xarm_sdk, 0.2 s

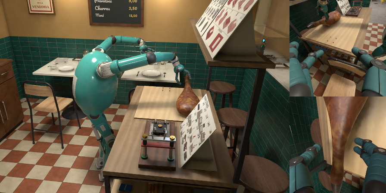R 681 -282 1042, 37 -43 -83, -76 38 -53, 80, tips 0 -50 146, 12 47 147, -12 47 147. L 525 225 1145, 1 -91 -40, -99 4 -13, 93, tips 0 43 145, 12 -92 137, -12 -42 147. Base. Camera -293 -1938 1767, 31 85 -42, 94 -34 1
right.set_servo_cartesian([680.6, -281.7, 1041.5, -147.2, -10.6, -123.4])
right.set_gripper_position(536)
right.move_thumb(0.0, -49.8, 146.0)
right.move_index(11.5, 46.9, 146.6)
right.move_middle(-11.5, 46.9, 146.6)
left.set_servo_cartesian([525.3, 225.4, 1144.9, -161.7, -64.8, -109.2])
left.set_gripper_position(626)
left.move_thumb(0.0, 42.6, 145.5)
left.move_index(11.5, -92.2, 136.8)
left.move_middle(-11.5, -42.5, 146.7)
base.move(0.0, 0.0, 0.0)

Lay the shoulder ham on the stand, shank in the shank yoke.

right.set_servo_cartesian([683.8, -284.8, 1030.5, -147.3, -10.6, -123.4])
right.set_gripper_position(511)
right.move_thumb(0.0, -47.8, 146.0)
right.move_index(11.5, 44.7, 146.6)
right.move_middle(-11.5, 44.7, 146.6)
left.set_servo_cartesian([525.5, 225.3, 1144.7, -161.8, -64.8, -109.1])
left.set_gripper_position(630)
left.move_thumb(0.0, 42.9, 145.5)
left.move_index(11.5, -92.3, 136.6)
left.move_middle(-11.5, -43.1, 146.5)
base.move(0.0, -0.1, 0.0)
